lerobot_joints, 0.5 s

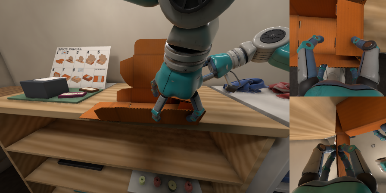R joints 47 41 -22 93 -85 64 111, 556 -125 108, 24 86 -45, -37 51 77, 4, tips 0 -10 121, 7 0 121, 0 8 121, -8 0 121. L joints 110 19 -92 111 -114 81 78, 408 -41 58, 55 -3 -83, 61 -67 43, 88, tips 0 50 123, 52 0 123, 0 -51 123, -53 0 123. Torso joints 331. Base. Camera 171 8 162, 94 8 -33, 9 -100 0
{"right_j1.pos": 47.0, "right_j2.pos": 40.8, "right_j3.pos": -21.7, "right_j4.pos": 93.0, "right_j5.pos": -85.5, "right_j6.pos": 64.1, "right_j7.pos": 111.0, "right_grip.pos": 3, "right_thumb_x.pos": 0.0, "right_thumb_y.pos": -9.8, "right_thumb_z.pos": 121.1, "right_index_x.pos": 7.0, "right_index_y.pos": 0.0, "right_index_z.pos": 120.6, "right_middle_x.pos": 0.0, "right_middle_y.pos": 7.9, "right_middle_z.pos": 121.2, "right_ring_x.pos": -8.1, "right_ring_y.pos": 0.0, "right_ring_z.pos": 120.9, "left_j1.pos": 109.8, "left_j2.pos": 18.9, "left_j3.pos": -91.6, "left_j4.pos": 111.0, "left_j5.pos": -114.2, "left_j6.pos": 80.8, "left_j7.pos": 77.8, "left_grip.pos": 69, "left_thumb_x.pos": 0.0, "left_thumb_y.pos": 49.8, "left_thumb_z.pos": 123.1, "left_index_x.pos": 51.6, "left_index_y.pos": 0.0, "left_index_z.pos": 123.5, "left_middle_x.pos": 0.0, "left_middle_y.pos": -51.2, "left_middle_z.pos": 123.3, "left_ring_x.pos": -53.2, "left_ring_y.pos": 0.0, "left_ring_z.pos": 122.8, "t1.pos": 330.9, "forward.pos": 0.0, "left.pos": 0.0, "turn_left.pos": 0.0}

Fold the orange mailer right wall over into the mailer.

{"right_j1.pos": 44.7, "right_j2.pos": 42.2, "right_j3.pos": -20.6, "right_j4.pos": 98.2, "right_j5.pos": -83.4, "right_j6.pos": 66.1, "right_j7.pos": 94.8, "right_grip.pos": 0, "right_thumb_x.pos": 0.0, "right_thumb_y.pos": -1.9, "right_thumb_z.pos": 116.1, "right_index_x.pos": -6.0, "right_index_y.pos": 0.0, "right_index_z.pos": 111.6, "right_middle_x.pos": 0.0, "right_middle_y.pos": -5.3, "right_middle_z.pos": 113.8, "right_ring_x.pos": 7.2, "right_ring_y.pos": 0.0, "right_ring_z.pos": 111.6, "left_j1.pos": 107.9, "left_j2.pos": 20.6, "left_j3.pos": -89.4, "left_j4.pos": 105.5, "left_j5.pos": -109.4, "left_j6.pos": 76.8, "left_j7.pos": 70.0, "left_grip.pos": 70, "left_thumb_x.pos": 0.0, "left_thumb_y.pos": 50.1, "left_thumb_z.pos": 122.7, "left_index_x.pos": 52.0, "left_index_y.pos": 0.0, "left_index_z.pos": 123.4, "left_middle_x.pos": 0.0, "left_middle_y.pos": -51.9, "left_middle_z.pos": 123.2, "left_ring_x.pos": -49.7, "left_ring_y.pos": 0.0, "left_ring_z.pos": 123.6, "t1.pos": 330.9, "forward.pos": 0.2, "left.pos": 0.0, "turn_left.pos": 0.0}
